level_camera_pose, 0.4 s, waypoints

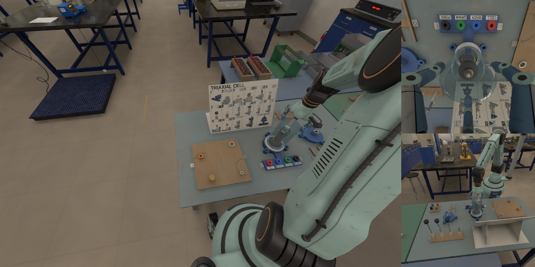R 444 529 412, 0 100 0, -94 0 35, 93, tips 0 -56 147, 48 27 147, -46 27 146. Base. Camera 718, 0 82 57, 100 0 0
R611632353500600500406500535093t500500500i500500500m500500500 B500500500

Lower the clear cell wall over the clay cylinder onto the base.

R611635353500600500406500535078t500515499i478488497m522489497
